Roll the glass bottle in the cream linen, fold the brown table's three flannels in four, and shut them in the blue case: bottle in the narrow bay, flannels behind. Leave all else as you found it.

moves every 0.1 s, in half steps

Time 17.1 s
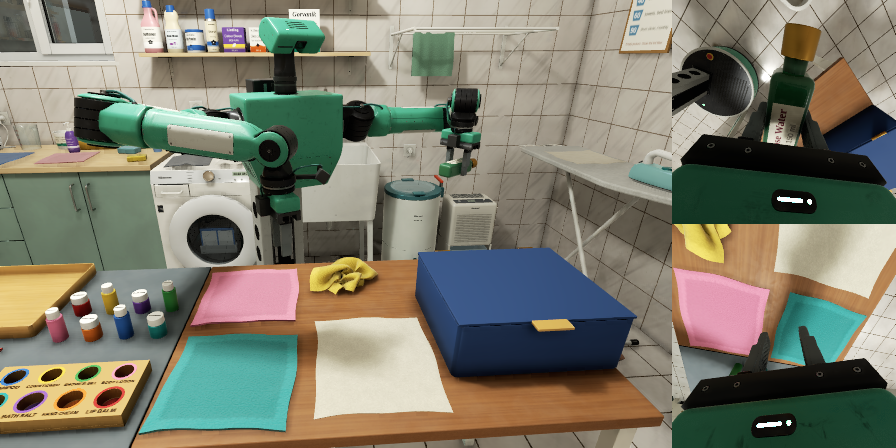C522 R467589439500600500544500410041e377526462 L591580554500600500563500422044e611552641

L459496476500510500500e514510456
L458494478500510500500e513506458
L460492479500510500500e512502456
L463490478500510500500e511496458
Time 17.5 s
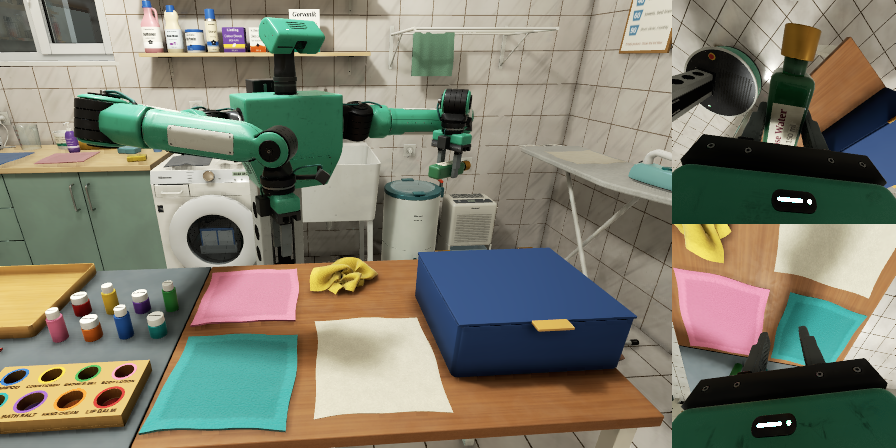C522 R467590440500600500544500410041e377526462 L582580549500600500556500417044e613553632

L464488480498510499500e508492461
L467488483498510499500e506490462
L469488485500508500500e507490465
L472486488499508502500e503488466
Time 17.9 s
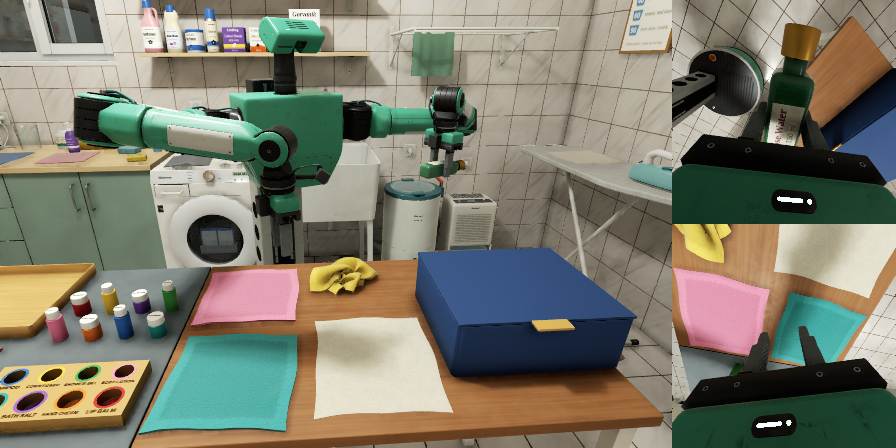C522 R467589440500600500544500410041e377526462 L575578544500600500550500413044e615550624

L474486489499508502500e505486472
L477488492500506500500e504486476
Re504500499 L481488493500504500500e502488478
L485488496500504500500e501488482
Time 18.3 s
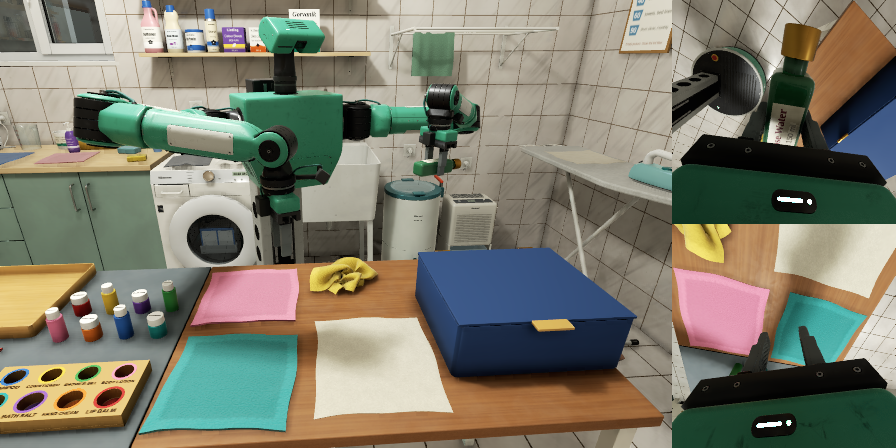C522 R467589440500600500544500410041e377525462 L571576542500600500546500411044e615547620

L486490496500504500500e502492486
L488492497e501492488
L490492497500502500500e501494488
Le500494492
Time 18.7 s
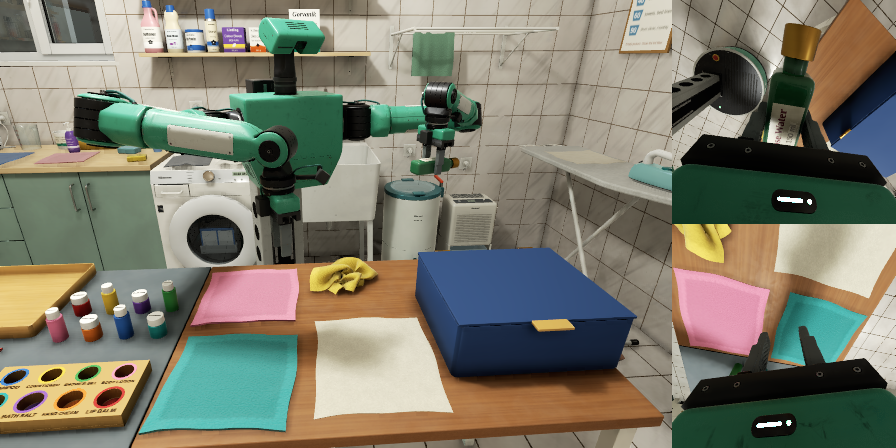C522 R467589440500600500544500410041e377525462 L569575541500600500544500410044e616546617

hold
hold
hold
L498496501 B502502497
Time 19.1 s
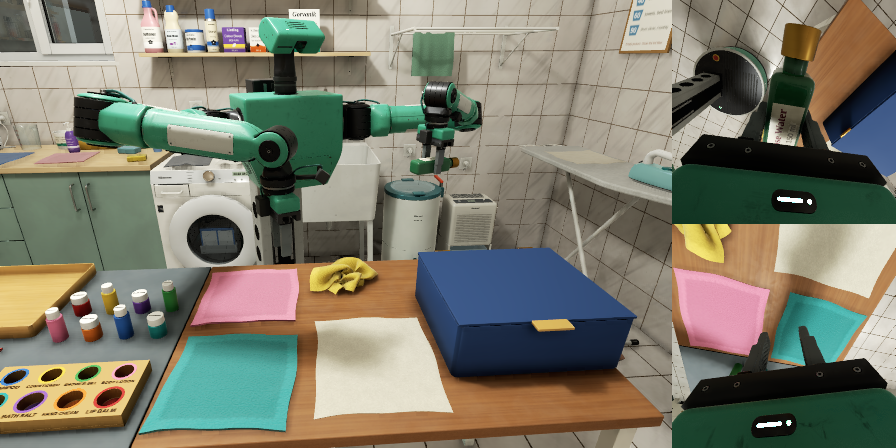C522 R467589440500600500543500410041e377525462 L569574541500600500543500410044e616545617

B508509489
B516518478
B525527468
B532534459
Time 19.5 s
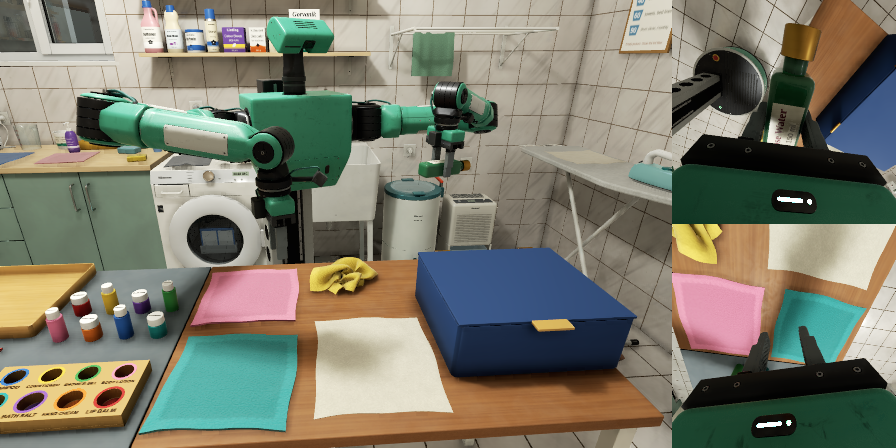C522 R466589435500600500536500407041e379525464 L575574528500600500536500407044e626545604

B538540451
B541543446
B543544445
B543544445
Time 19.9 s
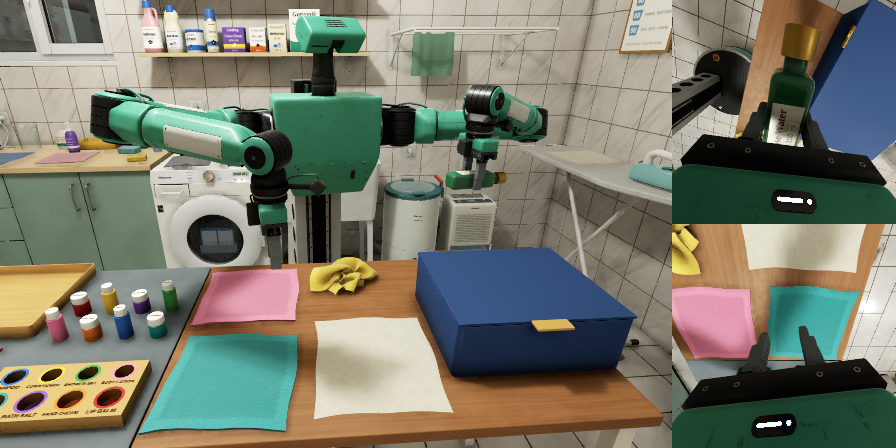C522 R465589426500600500520500402041e382525468 L587575499500600500520500402044e649545567

B540542447
B536538452
B531532460
B523524470
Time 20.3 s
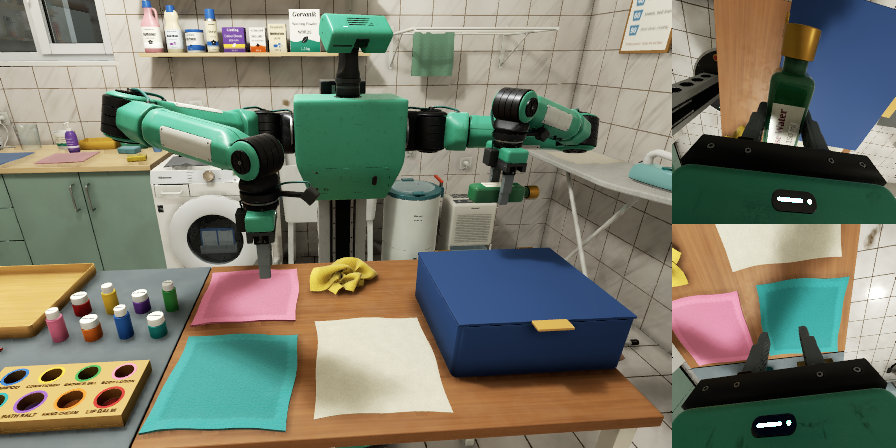C522 R462590418500600500507500400041e385525472 L593575474500600501507501400044e664545531

B514516480
B506507491
L496494507
hold
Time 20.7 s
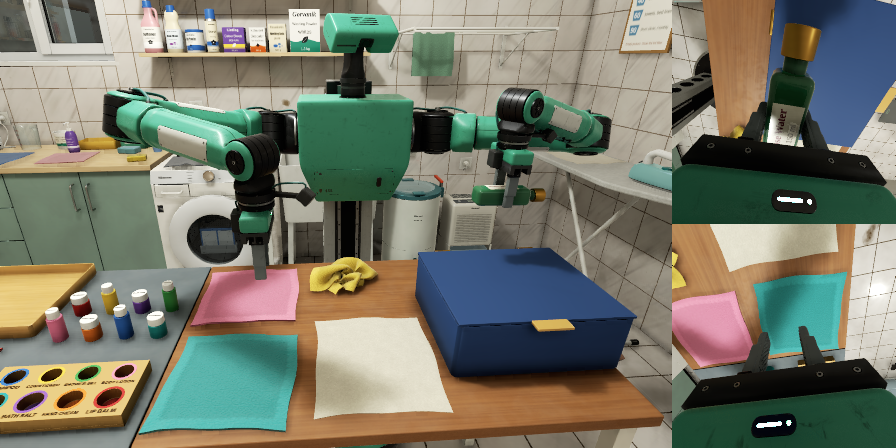C522 R460589418500600500504500400041e386525473 L593574471500600500504500400044e667545522

hold
hold
hold
hold
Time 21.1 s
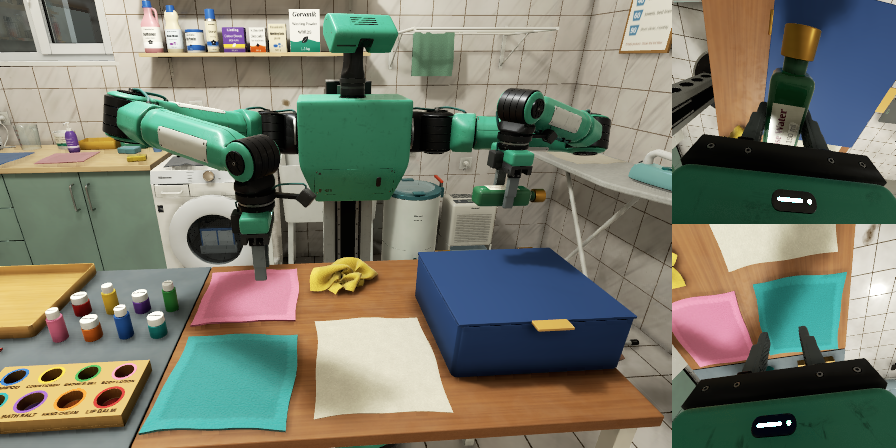C522 R460590417500600500504500400041e387525473 L593575470500600500504500400044e667545522

hold
hold
hold
L484498483
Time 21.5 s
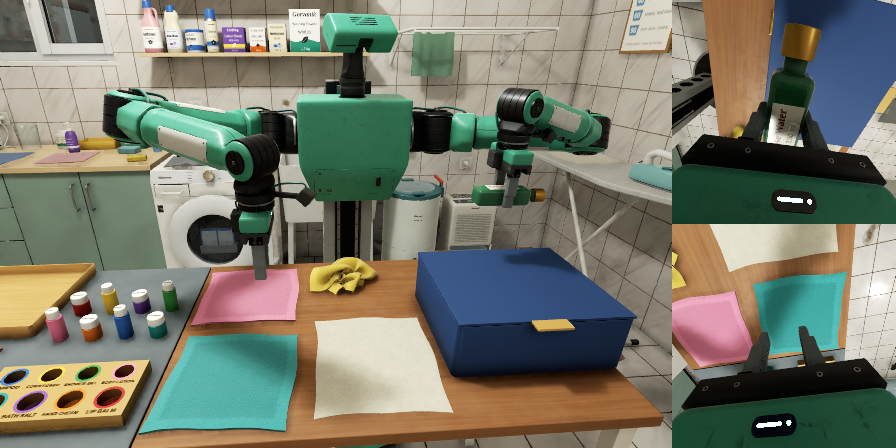C522 R460589417500600500504500400041e386525473 L593574470500600500504500400044e667545522

L468500465
L456502449
L446504438
L442508437
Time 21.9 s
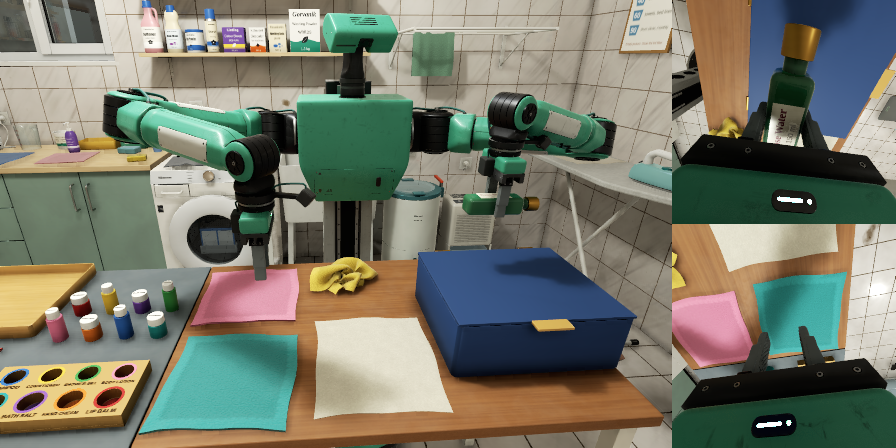C522 R460590417500600500504500400041e387525473 L583576457500600501504501400044e660545507

L441510441498500499500
L440512445
L440514447
L441514451
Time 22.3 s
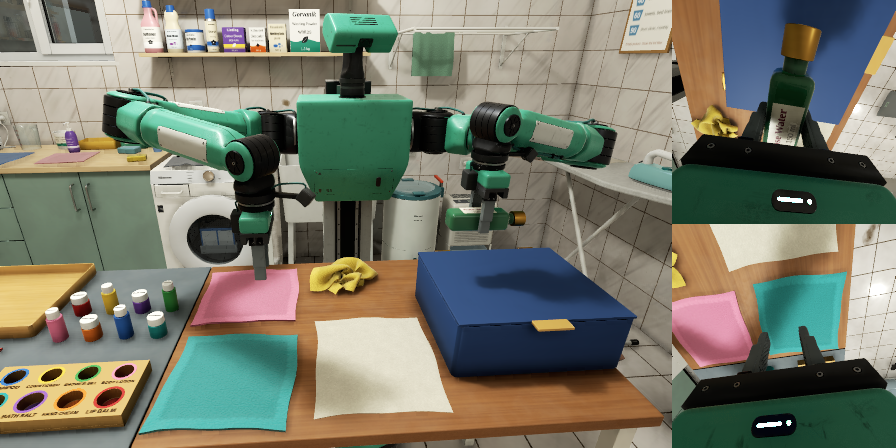C522 R460589417500600500504500400041e386525473 L570579444500600501504501400044e650547491

L438516452498500499500e446502440
L438518454e445502444
L439518459e444506448
L438520463e445508452
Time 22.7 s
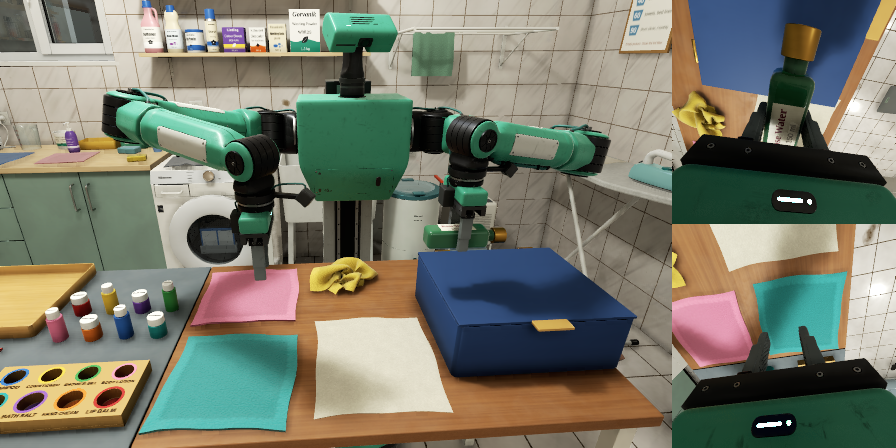C522 R460590417500600500504500400041e386525473 L556584434500600500504500400044e638548479

L437520464e445508456
L437524466
L436528470
L433534472
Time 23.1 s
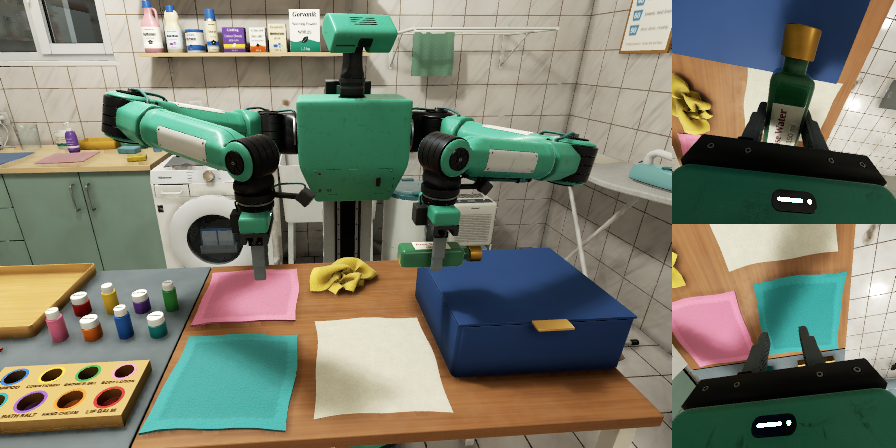C522 R460589417500600500504500400041e386525473 L541590426500600500504500400044e625550470

L435538472
L434538476
L435538480
L448532486
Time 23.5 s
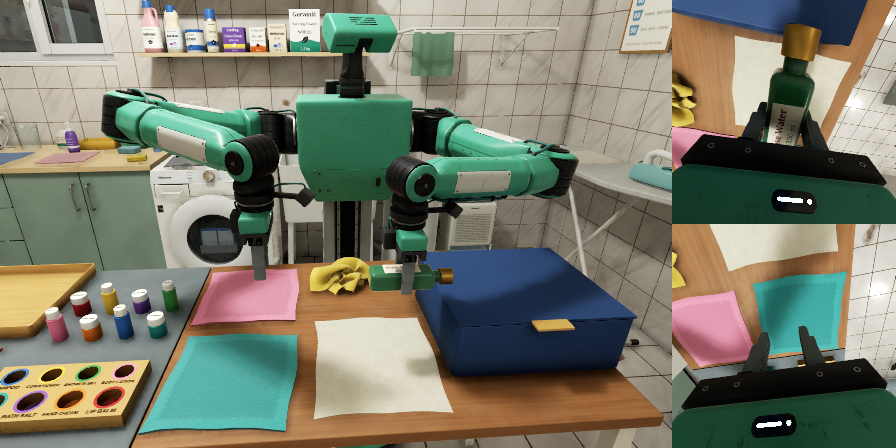C522 R460590417500600500504500400041e386525473 L527600421500600501504501400044e612554463

L465522491498500499500
L484508498
hold
hold
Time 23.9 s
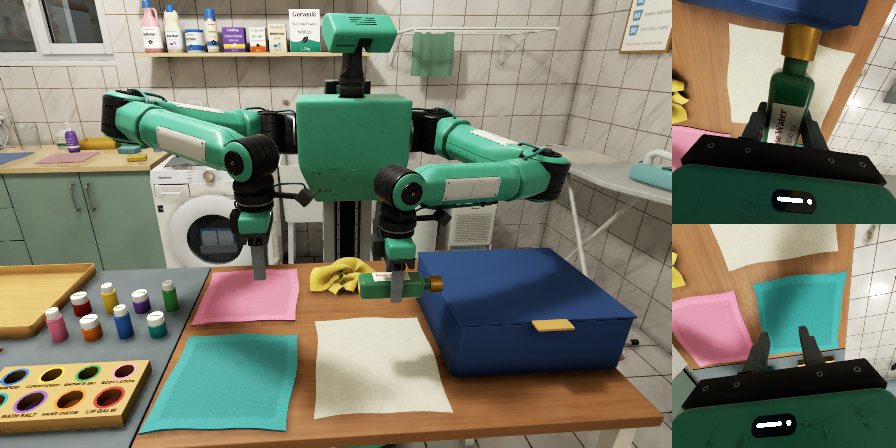C522 R460589417500600500504500400041e386525473 L523602420500600500504500400044e607555461

hold
hold
L503496503
hold
L503496503
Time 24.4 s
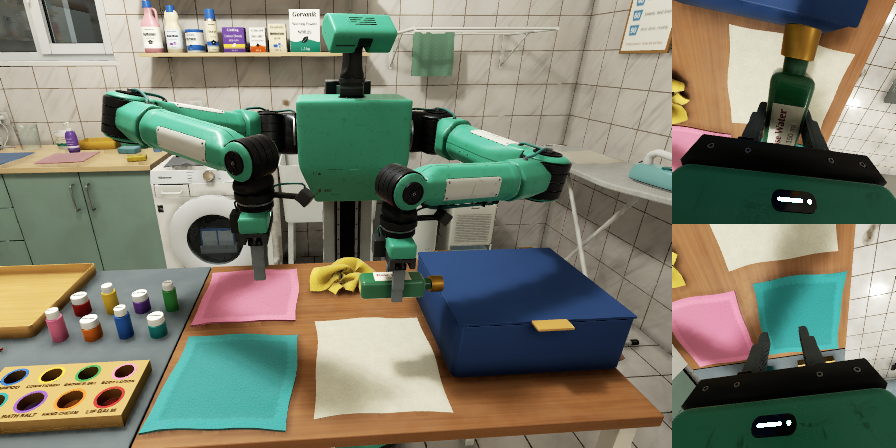C522 R460590417500600500504500400041e386525473 L524602420500600500504500400044e607555461

hold
hold
hold
L491512504
L480530507
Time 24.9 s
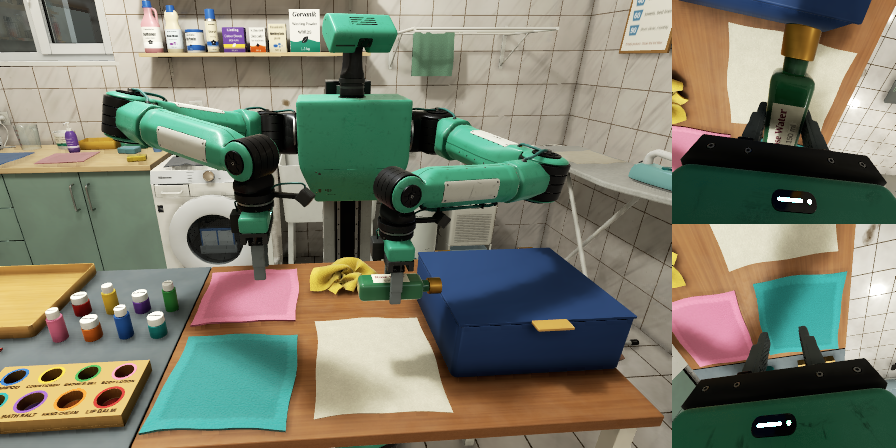C522 R460589417500600500504500400041e386525473 L522604420500600500504500400044e607556461

L471546509
L469556508
L473562509
L477562508
